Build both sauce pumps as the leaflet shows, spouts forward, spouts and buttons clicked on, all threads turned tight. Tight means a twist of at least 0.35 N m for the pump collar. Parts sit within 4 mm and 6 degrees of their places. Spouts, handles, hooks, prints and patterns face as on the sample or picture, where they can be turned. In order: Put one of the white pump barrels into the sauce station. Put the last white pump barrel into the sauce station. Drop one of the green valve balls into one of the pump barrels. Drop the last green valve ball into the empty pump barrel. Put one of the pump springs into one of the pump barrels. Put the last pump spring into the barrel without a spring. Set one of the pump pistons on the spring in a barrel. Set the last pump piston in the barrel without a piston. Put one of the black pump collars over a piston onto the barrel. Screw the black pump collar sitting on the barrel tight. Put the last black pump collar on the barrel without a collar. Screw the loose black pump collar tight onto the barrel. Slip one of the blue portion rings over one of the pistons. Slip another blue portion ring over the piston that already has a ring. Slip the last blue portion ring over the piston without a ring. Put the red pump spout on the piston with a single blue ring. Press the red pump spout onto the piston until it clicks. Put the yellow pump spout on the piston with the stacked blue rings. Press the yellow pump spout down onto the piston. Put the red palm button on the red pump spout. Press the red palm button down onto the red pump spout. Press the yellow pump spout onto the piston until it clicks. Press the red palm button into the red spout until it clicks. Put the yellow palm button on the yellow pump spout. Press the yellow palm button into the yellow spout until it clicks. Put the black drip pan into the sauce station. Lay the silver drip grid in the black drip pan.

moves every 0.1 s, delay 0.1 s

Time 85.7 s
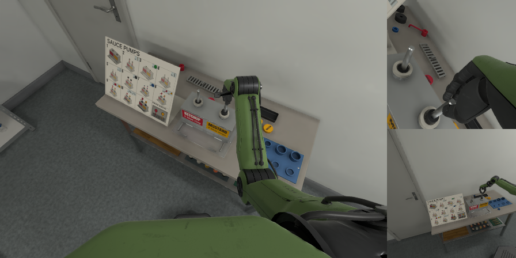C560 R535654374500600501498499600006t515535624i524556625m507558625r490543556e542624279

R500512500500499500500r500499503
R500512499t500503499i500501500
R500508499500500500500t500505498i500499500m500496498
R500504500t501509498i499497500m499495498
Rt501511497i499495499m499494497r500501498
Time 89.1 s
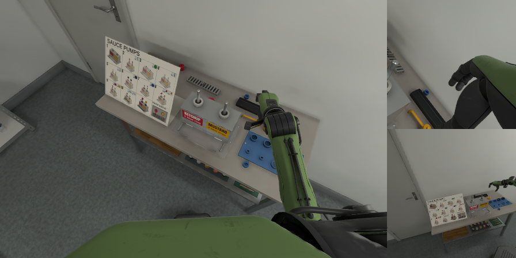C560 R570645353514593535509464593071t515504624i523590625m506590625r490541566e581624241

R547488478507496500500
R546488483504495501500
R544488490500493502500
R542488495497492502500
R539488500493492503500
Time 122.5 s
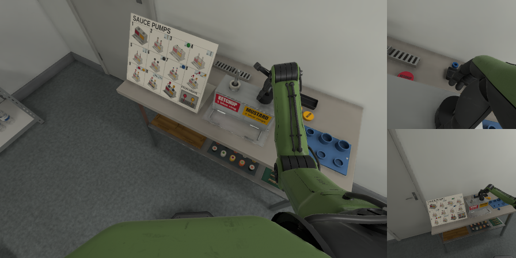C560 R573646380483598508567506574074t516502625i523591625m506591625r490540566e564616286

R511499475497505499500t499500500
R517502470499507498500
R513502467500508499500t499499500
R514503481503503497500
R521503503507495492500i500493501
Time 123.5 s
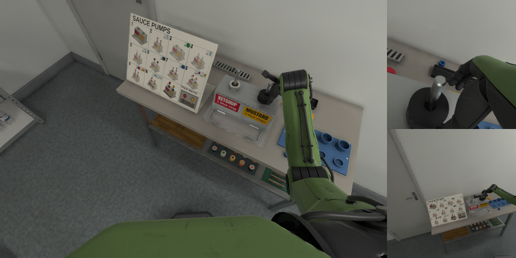C560 R583647375491599512568498573074t513501624i524591625m506591625r490540566e571618279

R480500519500500505500t504503500
R483499512497500504500t503503500
R482496495492499503500t503504500
R494496480493502501500t501501500
R511499475497505499500t499500500
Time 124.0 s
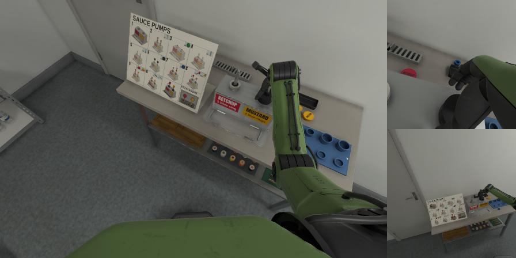C560 R572646379482598506566508574073t516503624i524591625m506591625r490540566e564616286

R517502471499507498500
R513502467500508499500
R514503480503503497500
R521503503507495492500i499493501
R519501520507492493500i500497500
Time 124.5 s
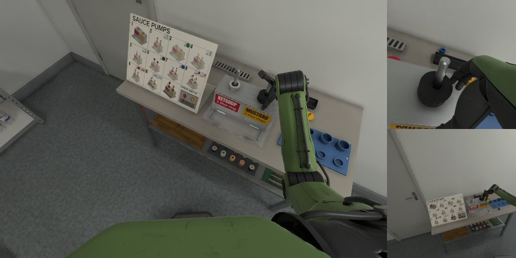C560 R580646367488599509573503569074t515503624i524592625m506591625r490540566e573620275

R511500525503495497500i500499500
R496500521500498501500i500501500
R480500514500498504500
R475500513500499505500
R480501519500500505500t504502501
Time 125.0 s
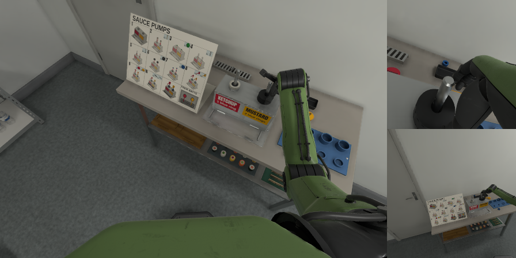C560 R580647377489599511567499574076t512500624i523591625m506591625r490540566e569618280

R483499511497500504500t504503501
R482496495492499503500
R494496481493502501500t501501500
R511499475497505499500t499500500
R517502470499507498500
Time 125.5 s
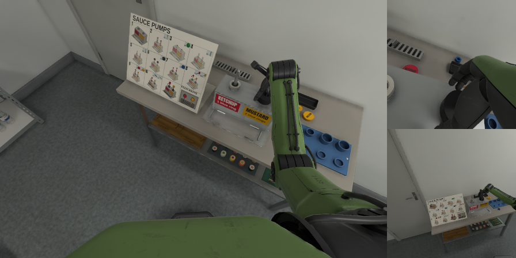C560 R573646376483598504568509573074t516503625i523591625m507593625r490540566e566618283

R513503467500508499500i500499500
R515503481503503497500i500494501
R521503503507495492500i500493501
R518502512507493493500i500498500
hold
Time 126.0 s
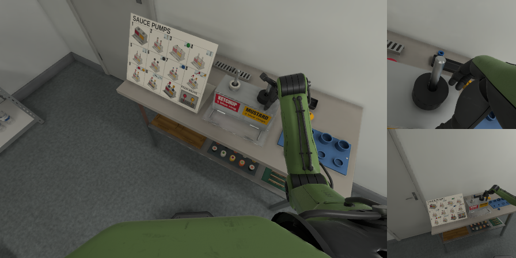C560 R583647369491599511570498571073t515502625i524590626m506591625r490540566e574620274

Ri500501500
R500499499
hold
hold
R502501511500499500500
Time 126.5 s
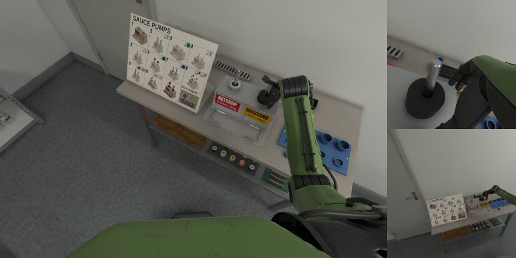C560 R584647370492599513569496572074t515502625i524591626m506591625r490540566e574620274

R501501521499498500500
R489500520500498502500
R478501513500498505500
R476501515500499506500
R481501518499500505500t504503500
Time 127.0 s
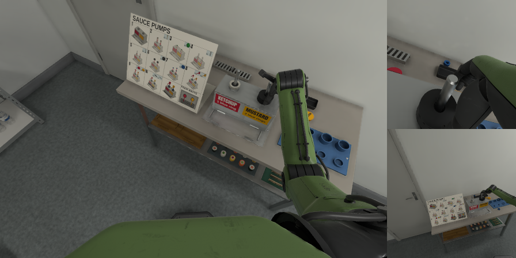C560 R579648377488599512567499574076t512500624i524591626m506591625r490540566e569618281

R483497507496500504500
R485495490492500502500t502503500
R499497479494502500500t500501500
R513501474498505498500t499499500
R516503469500508498500t499499500
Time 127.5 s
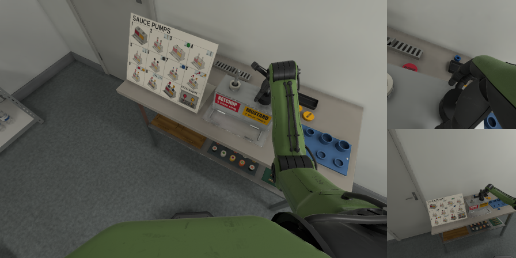C560 R573647375483598504568509572074t516503624i524591626m507594625r490540566e567618282

R513502469501507499500
R517502487504500495500i499493501
R521502509507493492500i499493501
R517501522505493494500i500498500
R507500525i500501500
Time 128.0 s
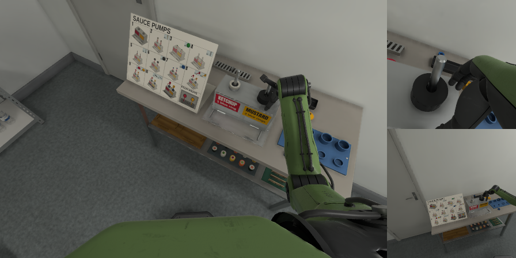C560 R583648369490599511570499571074t515502624i524590626m506591625r490540566e573620275

R491500519500498502500
R477501512500499505500
R476500515501499506500
R480499518500500505500t505502501
R482497507495500504500t505503501
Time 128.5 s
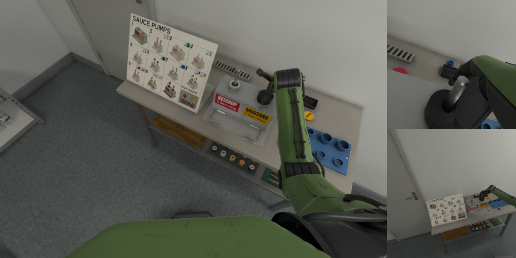C560 R576648380485598512567501574076t513500624i524591626m506591625r490540566e566617285

R485496490491500503500t503503501
R500497479494502500500t500501500
R514500474498505498500t499500500
R516502469500508498500
R513502468501508499500t499499500i499498500
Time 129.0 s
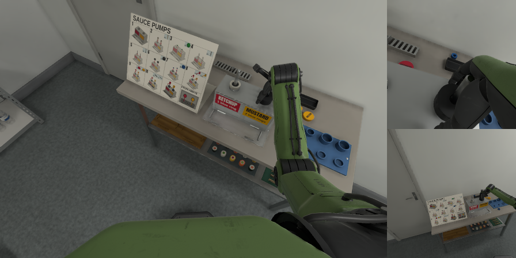C560 R574647374484599504569508572076t516503625i525593625m507594625r490540566e567618282

R518502486504501495500i498493501
R520501508507491491500i498492501
R506501521502481489500i499498500
R487501523496475488500
R479499518494476490500i501501500
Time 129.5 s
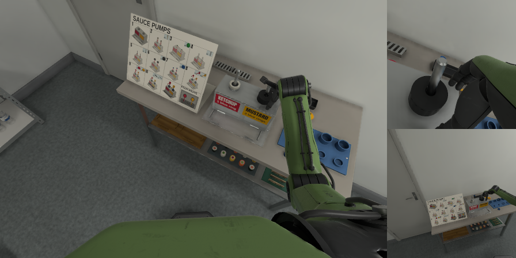C560 R581648373496600508559496581074t515502625i523590626m506591625r490540566e570619278

R480498510494481492500
R488498504496484492500
R495500501498486492500
R498501500499491495500
hold
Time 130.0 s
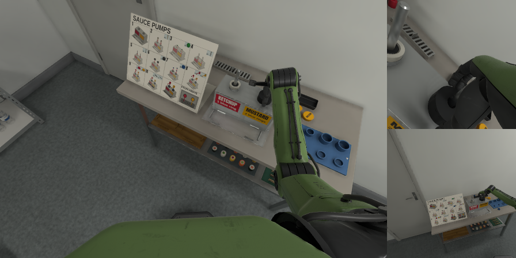C560 R575647376510600501531496595074t515502625i524591626m506591625r490540566e566619281

hold
R500500500500500500500
Rt500503500i500497500m500496500
Rt500504500i500496500m500495500
Rm500495500
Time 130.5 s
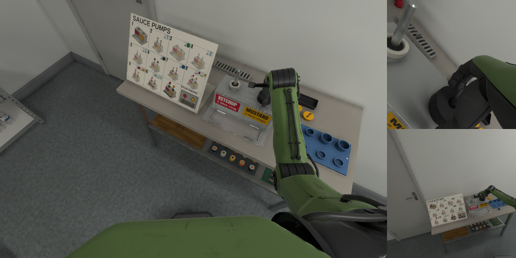C560 R575648376511599501528496596069t515504625i524589626m506588625r490540566e565619281

Rt500504500i500496500m500495500
Rt500504500i500496500m500495500
Ri500496500m500495500
Rt500504500i500496500m500500499
Rt500504500i500496500
